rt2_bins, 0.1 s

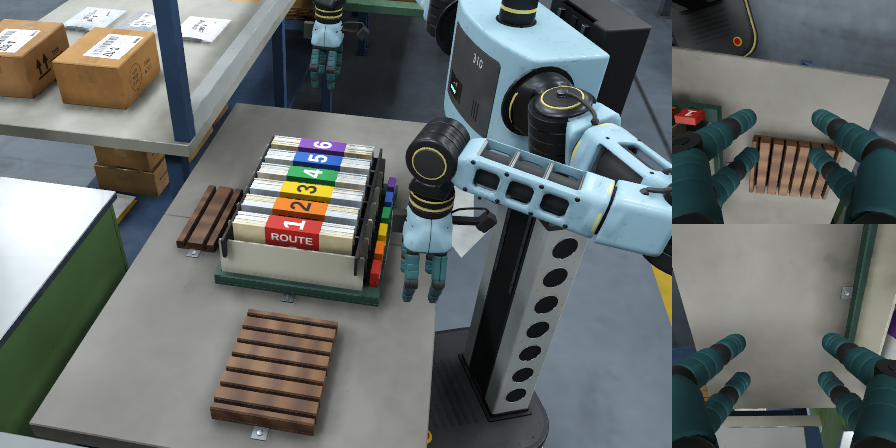R 312 -344 183, 2 0 -100, 38 93 0, 60, tips 19 -38 131, 19 38 131, -19 38 131, -19 -38 131. L 309 342 182, 0 0 -100, 25 97 0, 43, tips 19 30 131, 19 -30 131, -19 -29 131, -19 30 132. Base. Camera 582 962 811, -18 -76 -62, -98 21 2

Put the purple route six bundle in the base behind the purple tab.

1 128 128 128 128 128 128 118 128 128 128 128 128 128 128 128 128 128 128 128 128 128 128 128 128 128 156 128 128 128 128 128 128 128 128 128 128 128 128 128 128 128
